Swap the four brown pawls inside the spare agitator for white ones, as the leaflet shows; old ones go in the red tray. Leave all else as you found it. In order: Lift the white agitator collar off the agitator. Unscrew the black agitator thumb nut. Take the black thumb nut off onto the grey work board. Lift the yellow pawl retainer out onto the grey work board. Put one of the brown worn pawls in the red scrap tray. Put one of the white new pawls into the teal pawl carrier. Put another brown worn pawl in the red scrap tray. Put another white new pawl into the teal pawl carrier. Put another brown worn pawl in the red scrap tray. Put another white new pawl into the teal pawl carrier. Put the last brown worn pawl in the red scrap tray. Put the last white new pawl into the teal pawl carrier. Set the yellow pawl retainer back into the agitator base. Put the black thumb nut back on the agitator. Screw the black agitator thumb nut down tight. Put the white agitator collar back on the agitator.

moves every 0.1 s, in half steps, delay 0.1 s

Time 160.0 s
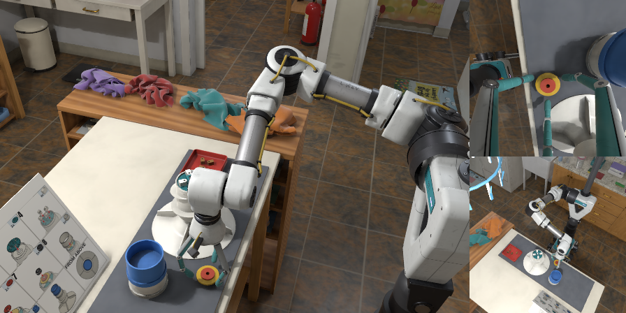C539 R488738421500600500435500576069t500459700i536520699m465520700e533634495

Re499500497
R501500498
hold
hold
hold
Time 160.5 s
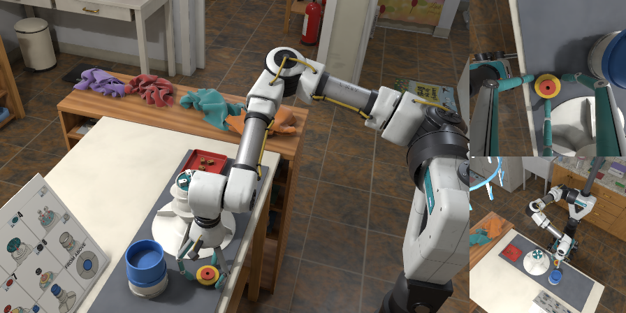C539 R488739420500600500435500576069t500459700i536520699m465520700e532634495

Rt500506500i495497500m505497500
Rt500512500i490495500m510495500
Rt500502499i498499500m503499499
Rt500506499i492496499m509495498
Rt500510498i487492497m513492497
Rt500512498i486491497m514492497
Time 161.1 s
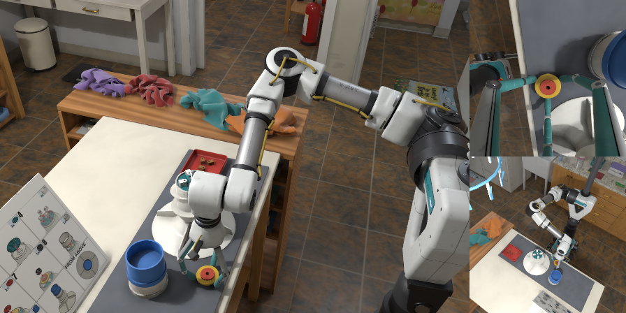C539 R488739420500600500435500576055t500466699i530517699m471517699e532634495

R501494498
R501486498i486492497
R501470498
R503452499m513492497
R502428501
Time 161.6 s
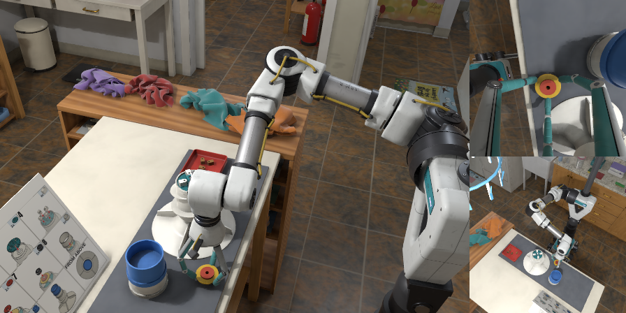C539 R488738420500600500435500576052t500468699i529516699m473516699e533634495

R500402504e516452509
R497384512e522442514
R495376522e529436519
R494376532
R491376540
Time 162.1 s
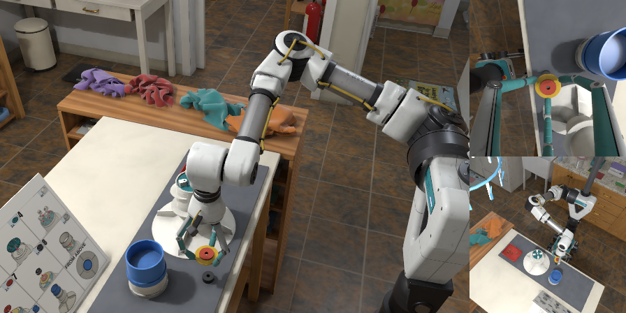C539 R487719423500600500435500576052t500468699i529516699m473516699e536623498

R490380546
R488380552
R485390561
R481404577i486493497e536468532
R475428594
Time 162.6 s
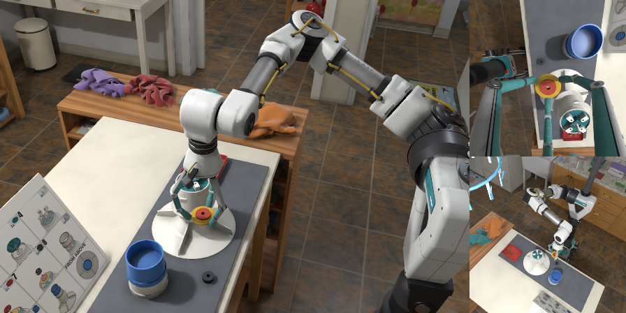C539 R485694433500600499435500576052t500468699i529516699m473516699e544614504

R471454608
R470478616
R471496618
R475512603
R482526573e513524530
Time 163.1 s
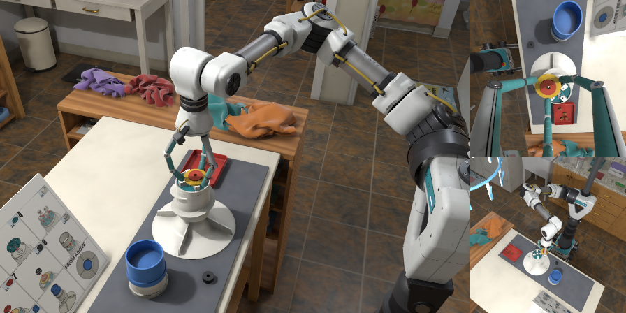C539 R479685455500600499435501576052t500468699i528517699m472516699e551613513

R490530542e504516515
hold
R499508502
hold
R502498496502500501500
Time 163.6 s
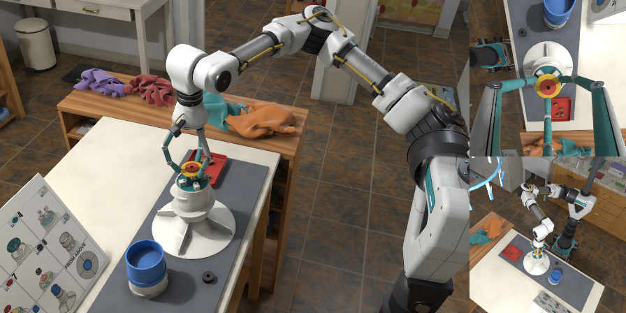C539 R476689465500600500435501576052t500468699i528517699m472516699e553616517

hold
R502498496
R503502497
R503506497
R503506497
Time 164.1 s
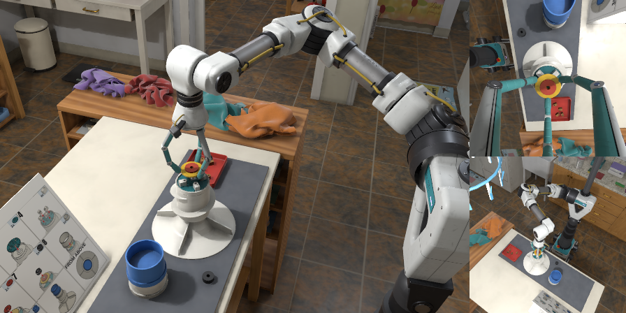C539 R476690465500600500435500576052t500468699i528517699m472516699e552616517

R502504496
R502502496
R502504496
R501506498
R501508498
